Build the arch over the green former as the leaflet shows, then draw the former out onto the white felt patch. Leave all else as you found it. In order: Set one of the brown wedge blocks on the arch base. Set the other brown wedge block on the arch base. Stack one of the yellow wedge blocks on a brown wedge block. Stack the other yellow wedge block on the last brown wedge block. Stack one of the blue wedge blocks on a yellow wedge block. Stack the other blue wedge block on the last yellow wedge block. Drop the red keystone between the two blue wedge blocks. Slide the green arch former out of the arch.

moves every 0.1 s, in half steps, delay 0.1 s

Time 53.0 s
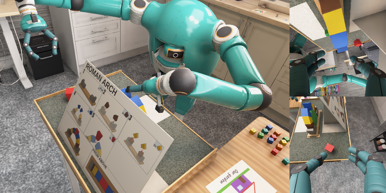C540 R410606434537581455422500437053t500464645i512534647m488535647e419580525 L504614402454565561411473463064t500541645i512460646m488460646e599601381

L467472569456530527500
L456486567456528527500
L444498564454524527500
L434510558454522527500
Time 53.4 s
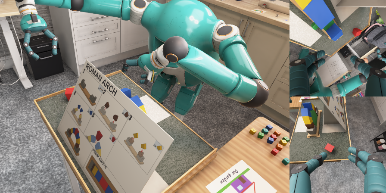C540 R410606434537581455422500437053t500464645i512534647m488535647e419580525 L497608416452574548415448496064t500541645i512460646m488460646e593597381

L425518551452520526500
L420526543451518524500
L417530534449518520500
L414532524447518518500
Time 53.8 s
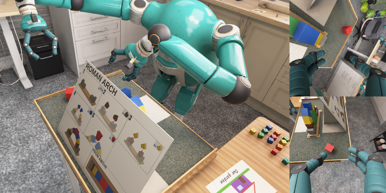C540 R410606434537581455422500437053t500464645i512534647m488535647e419580525 L482612427444577529429437529064t500541645i512460646m488460646e578596382

L415534516446520516500
L418536510446522514500
L421536502448524512500
L423536501450526512500
